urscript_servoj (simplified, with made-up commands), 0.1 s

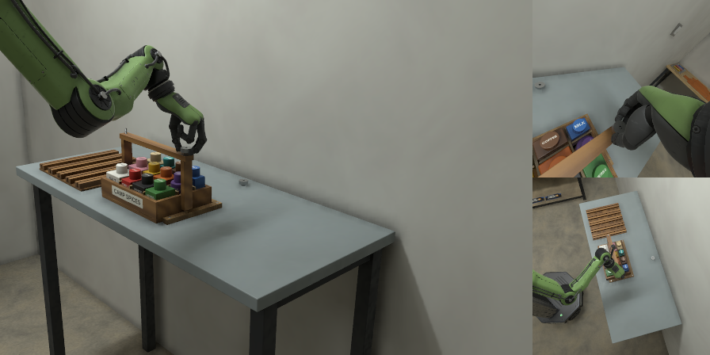R joints 10 33 96 -101 88, 461 -444 181, 8 8 -99, -2 -100 -8, 20, tips 16 28 125, 23 63 125, 6 63 125, -10 40 60. Torso joints 923. Base. Camera -808 -907 557, 93 19 -32, 21 -98 4
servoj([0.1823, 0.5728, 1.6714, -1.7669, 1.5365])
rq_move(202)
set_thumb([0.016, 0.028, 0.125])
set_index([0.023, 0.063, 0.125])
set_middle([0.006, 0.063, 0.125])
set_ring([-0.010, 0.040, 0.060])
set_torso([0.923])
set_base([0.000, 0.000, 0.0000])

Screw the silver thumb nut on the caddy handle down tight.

servoj([0.2431, 0.5532, 1.6064, -1.8653, 1.6874])
rq_move(242)
set_thumb([0.016, 0.032, 0.124])
set_index([0.023, 0.062, 0.125])
set_middle([0.006, 0.062, 0.125])
set_ring([-0.010, 0.040, 0.061])
set_base([0.000, 0.000, -0.0005])
